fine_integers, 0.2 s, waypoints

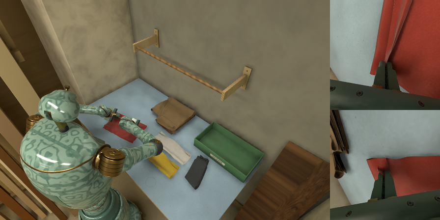R 522 -34 26, 57 -1 -82, -81 9 -57, 2. L 546 184 26, 57 1 -82, -82 6 -57, 3. Base. Camera -230 -671 1158, 62 34 -70, 45 -89 -2
52249,-3426,2628,-17765,19513,-5715,236,54589,18439,2552,-18158,19106,-5552,293,0,0,0

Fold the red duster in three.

51554,-3475,2263,-17768,19529,-5718,429,53999,18502,2227,-18145,19106,-5541,0,0,0,-1
